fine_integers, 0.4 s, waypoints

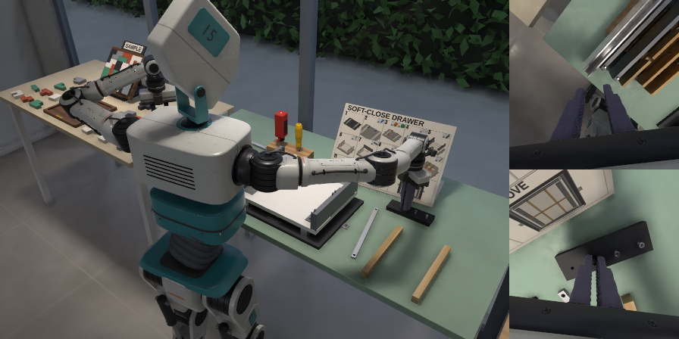R 510 -549 23, 0 0 -100, -65 -76 0, 8. L 330 360 213, 0 0 -100, 65 -76 0, 32. Base. Camera -817 -703 1027, 72 42 -56, 48 -88 -4
50971,-54867,2308,29410,-10935,-42,784,33004,36043,21302,-29438,-10897,44,3181,0,0,0

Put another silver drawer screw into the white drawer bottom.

50091,-53695,6589,29541,-10559,-19,0,33003,36044,21303,-29439,-10897,43,3181,-1,-1,0
